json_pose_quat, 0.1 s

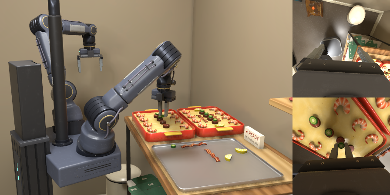R 474 -49 99, 0 0 -100, 43 -90 0, 20. L 311 433 265, 0 0 -100, 96 -27 0, 110. Base. Camera -488 -1331 601, 54 80 -25, 83 -56 0
{"right": {"position": [0.474, -0.049, 0.099], "rotation": [0.002, 0.976, 0.220, 0.000], "gripper": 0.020}, "left": {"position": [0.311, 0.433, 0.265], "rotation": [0.000, -0.796, -0.605, -0.001], "gripper": 0.110}, "base": [0.000, 0.000, 0.000]}

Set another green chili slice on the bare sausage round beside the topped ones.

{"right": {"position": [0.475, -0.046, 0.081], "rotation": [0.000, 0.976, 0.220, 0.002], "gripper": 0.018}, "left": {"position": [0.310, 0.433, 0.265]}}
